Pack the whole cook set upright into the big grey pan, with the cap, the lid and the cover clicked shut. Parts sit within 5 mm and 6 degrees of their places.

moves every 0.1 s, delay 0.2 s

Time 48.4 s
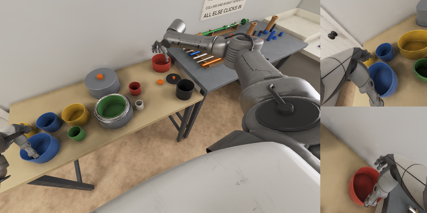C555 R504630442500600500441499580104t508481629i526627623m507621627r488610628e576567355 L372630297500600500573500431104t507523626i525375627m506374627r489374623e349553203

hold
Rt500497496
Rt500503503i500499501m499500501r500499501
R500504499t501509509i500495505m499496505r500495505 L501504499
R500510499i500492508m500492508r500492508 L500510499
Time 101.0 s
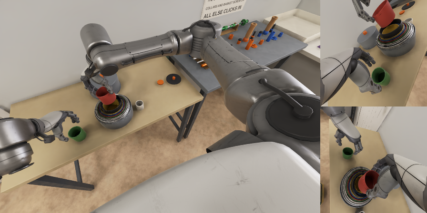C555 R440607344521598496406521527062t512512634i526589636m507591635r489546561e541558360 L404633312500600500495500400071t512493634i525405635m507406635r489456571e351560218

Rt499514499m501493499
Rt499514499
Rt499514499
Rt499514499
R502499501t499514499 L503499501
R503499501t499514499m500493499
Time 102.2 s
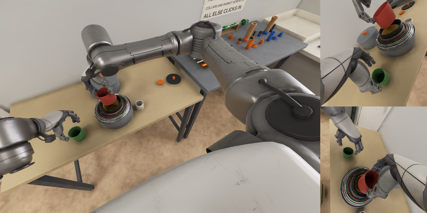C555 R440607344521598495406522527062t512512634i526589636m507591635r489546561e541559360 L404632313500600500495500400071t512493634i525405635m507406635r489456571e351560218

R500519500t499514499 L501517500
R499509500t499514499 L501511499t500498500i500502500m500502500
R500504500500500501500t499514499 L501505499t501495500i500505500m500505500
R501503499500500503500t499514499 Lt501492500i500508500m500508500
R503503499502500506500t499514499 Lt502490500i500510500m500510500
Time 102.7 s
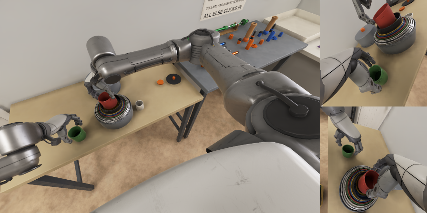C555 R439615344519598495406520527062t512512634i526589636m507591635r489546561e541564359 L404640312500600500496500400070t512492634i525406635m507407635r489456571e352565218

R506504499503501509500t500514499 Lt502489500i500511500m500511500
R508506498503500510500t500514499 Lt500499500i500511500m500504500
R509508498503500510500t500514499 Lt500497500i500500499m500501499
R508509498502500508500t500514499 Lt501490499i500500499m500502498r500500498
R506509497501500505500t500514499 Lt501484498i500501499m500504498r500500497
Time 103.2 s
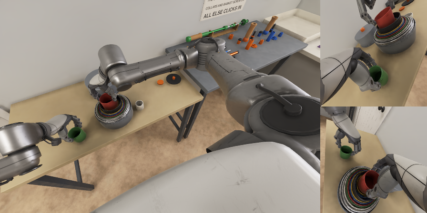C555 R441618344505600499404506527062t512512634i526589636m507591635r489546561e548571358 L404640312500600500496500400054t512487634i526418636m507416636r489456571e352566218

R503505499t500514499 Lt501486498i499504500r500500497
Rt500514499 Lt501487499i499507500m500508499r500500497
Rt500514499 Lt501488499i499508500r500500497
R501499499t500514499 Lt501488499r500500497
Rt500514499 Lt501487498r500499497
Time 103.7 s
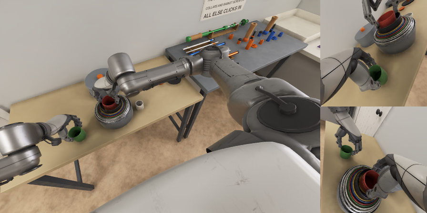C555 R442621344499600500404499528062t512512634i526589636m507591635r489546561e554577356 L404640312500600500496500400053t513484634i525415635m507415635r489456567e352566218

Rt500514499 Lt501486498r500499497
Rt500514499 Lt501486498r500499497
Rt500514499 Lt501486499r500499497
Rt500514499 Lt501486499
Rt500514499 Lt501486499r500499498
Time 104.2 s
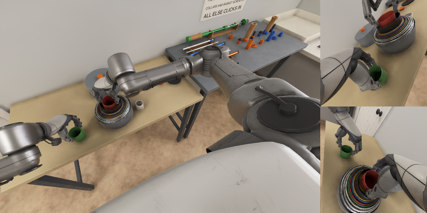C555 R442621344499600500404499528062t512512634i526589636m507591635r489546561e554577356 L404640312500600500496500400053t513484634i525416636m507415635r489455562e352566218

Rt500511499i499495499m500495499 Lt501486498r500499499
Rt500504500i500498500m500498500 Lt501486498
Rt500499500i500501500m500501500 Lt501486498
Lt501486498
Rt500499500i500501500m500501500 Lt501486498
Ri500501500m500501500 Lt501486498
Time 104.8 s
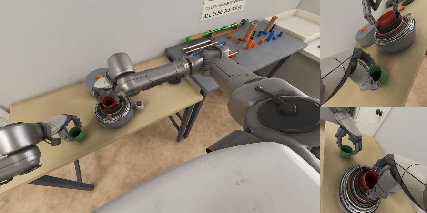C555 R442621344499600500404499528064t512511634i526590636m507592636r489546561e554577356 L404640312500600500496500400053t513484634i525416636m507415635r489454560e352566218

Rt500497500i500503500m500503500 Lt501486498
Lt501487498
R501498500m500501500r500499503 Lt501487498
R501491500i500501500r500499506 L501495499t501486498
R504483502r500499506 L501489499t501486499
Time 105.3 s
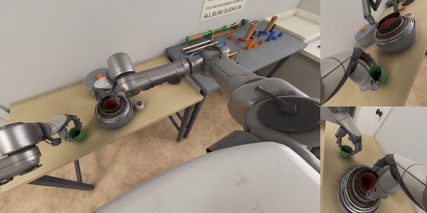C555 R442621344499600500404499528070t512508634i526593636m507595635r489546561e554577356 L404640312500600500496500400053t513484634i525416636m507415635r489454560e352566218

R513484511500501500500t500501500r500499506 L502481500t501486499
R523491521500502500500r500498505e525486503 L504473502t501486499
R532499530500505500500e534489500 L510465508500501500500t501486498
R537506536500508500500e537495496 L516461513499502500500t501486498
R538511537499510500500r500500501e536499493 L522461518497504500500t501486498
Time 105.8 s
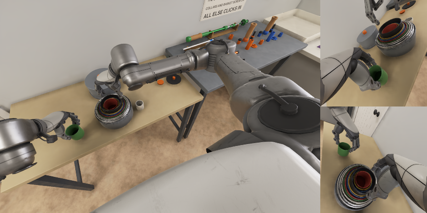C555 R447615349499600500404499529071t512507634i526594636m507595636r489544569e560571357 L405632313500600500496500400053t513484634i525416636m507415635r489454560e351561219

R537513536500511500500e533500492 L527463522495505501500t501486498
R536514536500511500500 L530467526494506501500t501486498
R536515535500511500500 L533472529493508501500t501486498
R536516535500512500500e514502494 L535476531493509501500t501487498e518478555
R536517534501511500500e521502491 L536480531493509500500t501487498e523480555
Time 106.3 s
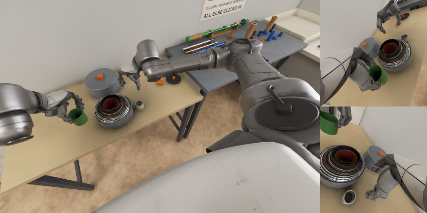C555 R467621369499600500411499546070t512508634i526594636m507595636r489543571e579570353 L416613323499600494489493401053t513484634i525416636m507415635r489454560e352549237

R536517534501511500500 L537485531493509500500t501486498e525485551
R535517534500511500500 L536490531494509501500t501486499e530490550
R534519533500510500500 L531498526496506501500t501486499e526499540
R533519532501509500500 L524504520498504500500t501486499e520504528
R529517529501507499500 L513508511t501486498
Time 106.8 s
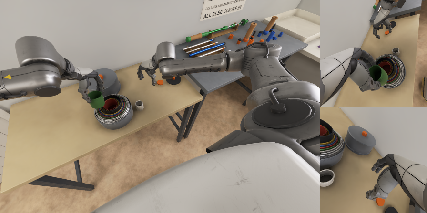C555 R486631388499600499423500564070t512508634i526594636m507595636r489543571e591570348 L436603340495598480472479406053t513484634i525416636m507415635r489454560e366539266

R524517523501504499500 L505510503t501486498
R517512516501502500500 L501504500t501486498
R511510509 Lt501486498
R506505505 Lt501486498
Lt501486498
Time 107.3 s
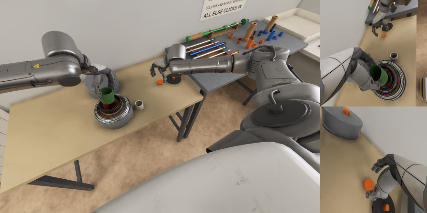C555 R501641403499600499430500572070t512508634i526594636m507595636r489543571e597572344 L443607346494597478469477408053t513484634i525416636m507415635r489454560e372541274

Lt501486498i499507499
Lt501486498
Lt501486498m500507499
Lt501487498
R498499498 L499500498t501486498
R497498497 L498500498t501486498
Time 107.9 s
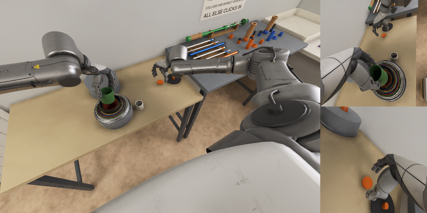C555 R503643404499600500431500572070t512508634i526594636m507595636r489543571e597572344 L443607346495597478469478408053t513484634i525416636m507415635r489454560e372541274

Lt501486499
Lt501486499
L500499498t501486498
Lt501486498
Ri500501500
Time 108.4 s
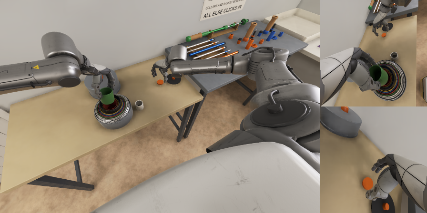C555 R502643404499600500431500572070t512508634i526594636m507595636r489543571e596572344 L443607346495597478469478408053t513484634i525416636m507415636r489454560e371542273

Rt499497500i498504500m499491498
Rt498491501i495510501m498474487
Rt498486500i494515500m499457463
Rt498486498i493513498m500466455
Rt499491498i495507498m502481462
Rm501495481
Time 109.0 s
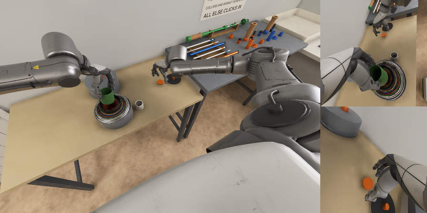C555 R502643404499600500431500572071t510499635i521605636m505566620r489543571e596572344 L443607346495597478469478408053t513484634i525416636m507415636r489454560e371542273

hold
Rm500500497 Lt501486498
Lt501486498
Rm500500499 Lt501486498
Rt501507501i500493501 L499505499t501487499i499506499
Rt502510501i500489501 L498516499500500501500t501487499m500506499
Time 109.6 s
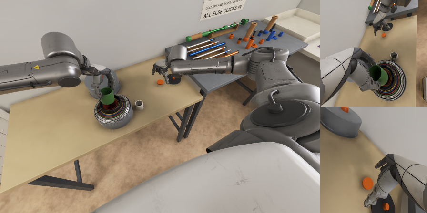C555 R502643404499600500431500572074t509490633i517612634m507547581r489543571e596572344 L443607346495597478469478408053t513484634i525416636m507415636r489454560e371542273

Rt502512501i500488501 L498519499t501487499
Rt502511500i500490500 L499512500t501487498
Rt502510497i500490496 L500506500t501488498
Rt502511494i499489493 L501503500501500500500
Rt503510491i500490490 L500503498504500499500
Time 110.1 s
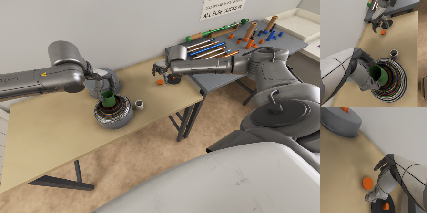C555 R502643404499600500431500572054t511503634i517598636m507547580r489543571e596572344 L442614346494597478469477408053t513484634i525416635m507415636r489454560e372546274

Rt502509492i500496495 L498503495508500497500t501488499i500506499
Rt501504495i500496495 L497505493511500496500t501488499
Rt501502497i500497497 L497507491512500496500t501488499
L498509492510500497500t501487499
Rt500501499 L500511494507500498500
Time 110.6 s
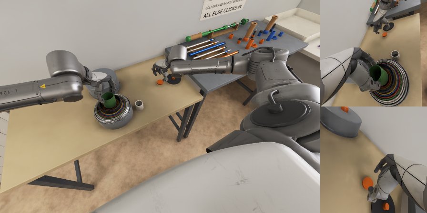C555 R502643404499600500431500572031t514518624i516585626m507547580r489543571e596572344 L442616346497599488468488406053t513484634i526416635m507415636r489454560e368552269

Rt499500503i500498500 L501510496
Rt500504502i501494499m500500497r500500498 L500505498501500499500
Rt500500501i500499500m500499500r499500500
Rt501501498i500502501m500500501r500500501
Ri499504501r500500501
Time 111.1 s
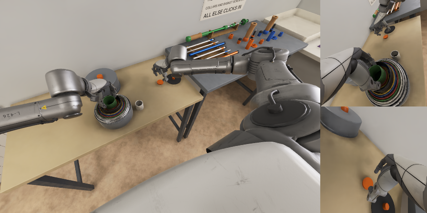C555 R502643404499600500431500572028t514519624i517580623m507547580r489543571e596572344 L442621344501600499468499405053t513484634i526416635m507415636r489454560e366561263

hold
R500505499
R501515498500501500500
R501518498 L500499499
R500515498
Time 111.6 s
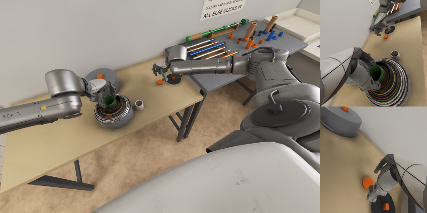C555 R502644404499600500431500572028t515520622i516582624m507547581r489543571e596573344 L442621344501600499468500405053t513484634i526416635m507415636r489454560e366561263

R500509499501500499500
hold
R500500498
hold
Rt501504500i501496500
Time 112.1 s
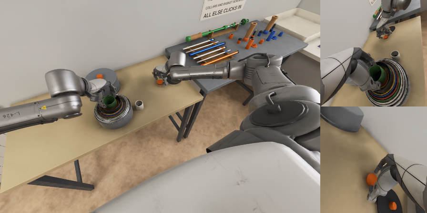C555 R503651404500600500431500572028t515520622i516582624m507547581r489543571e595578343 L442621344501600499468500405053t513484634i526416635m507415636r489454560e366561263

Rt501507500i501493500
Rt501510500i501490500
Rt500501499i500498499m500500499
Rt500503499i501496498m500500498r500500498
Rt500503499m500500496r500500497
